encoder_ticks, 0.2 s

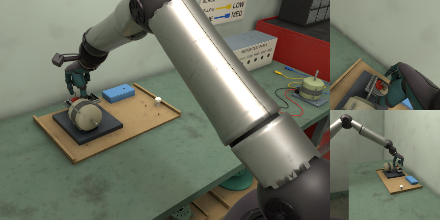R joints 14 57 -13 62 29 26 -24, 736 -226 88, 0 0 -100, 96 -26 0, 41, tips 15 9 125, 15 85 126, 6 43 72, -10 41 62, -22 40 57. Torso joints 680. Camera 72 363 585, 43 -73 -53, -84 -54 6
2209,2701,1903,2757,2374,2343,1774,41,15,9,125,15,85,126,6,43,72,-10,41,62,-22,40,57,680

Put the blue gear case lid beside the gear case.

2272,2721,1921,2698,2376,2386,1733,65,16,-8,124,16,101,126,6,43,73,-10,41,64,-22,40,59,680
